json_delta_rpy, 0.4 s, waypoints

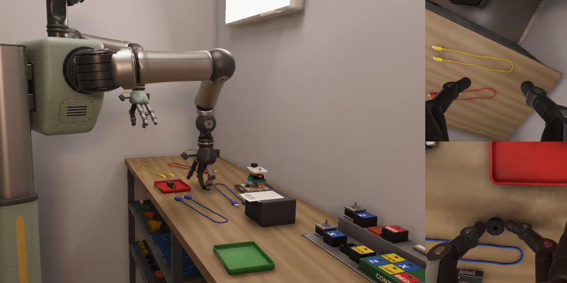R 536 -126 20, 0 0 -100, 20 98 0, 26, tips 0 -24 145, 23 99 132, 0 20 147, -23 99 132. L 502 301 211, 0 0 -100, -1 100 0, 70, tips 0 44 145, 23 -102 129, 0 -43 147, -23 -103 129. Base. Camera -401 -1272 431, 64 75 -16, 76 -64 2

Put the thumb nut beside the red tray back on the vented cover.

{"right": {"position": {"x": 0.6, "y": 0.0, "z": -0.1}, "rotation": {"roll": 0.0, "pitch": -0.2, "yaw": 0.0}, "grip": 0.04, "thumb": {"thumb_x": 0.0, "thumb_y": 9.4, "thumb_z": -3.1}, "index": {"index_x": 0.0, "index_y": -0.7, "index_z": 0.4}, "middle": {"middle_x": 0.0, "middle_y": -13.6, "middle_z": -4.5}, "ring": {"ring_x": 0.0, "ring_y": -0.3, "ring_z": 0.3}}, "left": {"grip": 0.56, "thumb": {"thumb_x": 0.0, "thumb_y": 0.1, "thumb_z": 0.0}, "index": {"index_x": 0.0, "index_y": -0.2, "index_z": 0.1}, "middle": {"middle_x": 0.0, "middle_y": -0.3, "middle_z": 0.0}, "ring": {"ring_x": 0.0, "ring_y": -0.4, "ring_z": -0.4}}, "base": {"forward": -0.1, "left": -0.2, "turn_left": 0.0}}
